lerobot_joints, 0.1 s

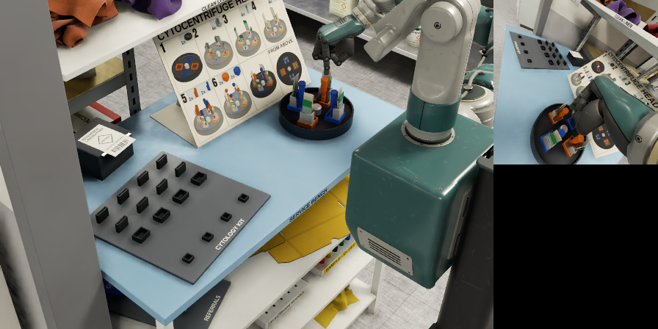R joints 80 80 -82 80 135 -65 -64, 520 -383 179, 5 24 -97, 59 78 22, 0, tips 21 44 81, 18 46 124, 6 43 75, -10 40 66, -23 39 60. Torso joints 692. Base. Camera -343 834 1113, 52 -56 -64, -74 -68 0
{"j1.pos": 79.6, "j2.pos": 80.0, "j3.pos": -82.1, "j4.pos": 80.3, "j5.pos": 135.0, "j6.pos": -64.6, "j7.pos": -63.6, "grip.pos": 0, "thumb_x.pos": 21.4, "thumb_y.pos": 43.8, "thumb_z.pos": 80.6, "index_x.pos": 17.6, "index_y.pos": 46.1, "index_z.pos": 123.9, "middle_x.pos": 6.2, "middle_y.pos": 43.2, "middle_z.pos": 74.6, "ring_x.pos": -9.9, "ring_y.pos": 40.4, "ring_z.pos": 66.4, "little_x.pos": -22.6, "little_y.pos": 39.0, "little_z.pos": 60.2, "t1.pos": 692.2, "forward.pos": 0.0, "left.pos": 0.0, "turn_left.pos": 0.0}

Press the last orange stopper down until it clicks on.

{"j1.pos": 80.2, "j2.pos": 86.0, "j3.pos": -80.1, "j4.pos": 81.8, "j5.pos": 136.2, "j6.pos": -69.8, "j7.pos": -64.8, "grip.pos": 0, "thumb_x.pos": 21.4, "thumb_y.pos": 43.9, "thumb_z.pos": 80.8, "index_x.pos": 16.7, "index_y.pos": 47.7, "index_z.pos": 124.3, "middle_x.pos": 6.2, "middle_y.pos": 42.9, "middle_z.pos": 74.7, "ring_x.pos": -10.0, "ring_y.pos": 39.9, "ring_z.pos": 66.8, "little_x.pos": -22.6, "little_y.pos": 39.0, "little_z.pos": 60.1, "t1.pos": 692.2, "forward.pos": -0.1, "left.pos": -0.1, "turn_left.pos": 0.0}
